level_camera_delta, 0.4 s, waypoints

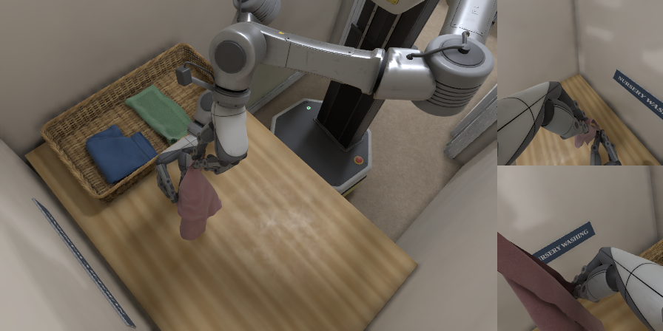R -125 822 338, 9 47 -88, -99 0 -11, 0, tips 17 42 136, 27 54 136, 6 51 136, -11 51 132. L -58 647 341, -51 86 4, -46 -31 83, 0, tips 17 -40 136, 24 -54 135, 6 -52 136, -11 -51 131. Base. Camera 1089, 5 89 46, 100 -6 0

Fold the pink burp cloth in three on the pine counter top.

R501499500500500500501t503523491i496487495m499494497r500500500 L500500500t503477492i498512495m500506496r500499500 B500500500
